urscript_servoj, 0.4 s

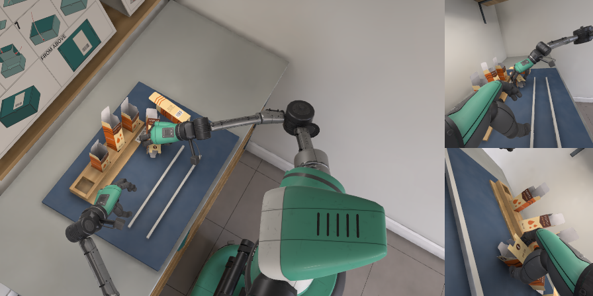R joints 64 67 -64 110 48 -41 15, 591 -240 896, 36 -11 -93, 80 55 25, 38, tips 15 21 124, 24 74 125, 6 74 125, -10 41 63, -21 39 57. L joints 76 30 -54 75 112 -76 -23, 536 15 992, -39 -37 -84, -40 89 -21, 60, tips 15 -10 125, 24 -84 125, 6 -84 125, -10 -40 66, -21 -39 59. Torso joints 220. Base. Camera 274 420 2336, 6 -47 -88, -90 -41 16
servoj([1.1252, 1.1676, -1.1145, 1.9219, 0.8352, -0.7151, 0.2690]) # right
rq_move(153) # right
set_thumb([0.015, 0.021, 0.124]) # right
set_index([0.024, 0.074, 0.125]) # right
set_middle([0.006, 0.074, 0.125]) # right
set_ring([-0.010, 0.041, 0.063]) # right
set_little([-0.021, 0.039, 0.057]) # right
servoj([1.3185, 0.5158, -0.9394, 1.3017, 1.9483, -1.3188, -0.3980]) # left
rq_move(97) # left
set_thumb([0.015, -0.010, 0.125]) # left
set_index([0.024, -0.084, 0.125]) # left
set_middle([0.006, -0.084, 0.125]) # left
set_ring([-0.010, -0.040, 0.066]) # left
set_little([-0.021, -0.039, 0.059]) # left
set_torso([0.220])
set_base([0.000, 0.000, 0.0000])

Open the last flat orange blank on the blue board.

servoj([1.1273, 1.1670, -1.1129, 1.9246, 0.8363, -0.7197, 0.2696]) # right
rq_move(196) # right
set_thumb([0.016, 0.036, 0.121]) # right
set_index([0.023, 0.066, 0.123]) # right
set_middle([0.006, 0.066, 0.123]) # right
set_ring([-0.010, 0.041, 0.059]) # right
set_little([-0.021, 0.040, 0.054]) # right
rq_move(96) # left
set_thumb([0.015, -0.009, 0.125]) # left
set_base([0.000, 0.000, 0.0004])
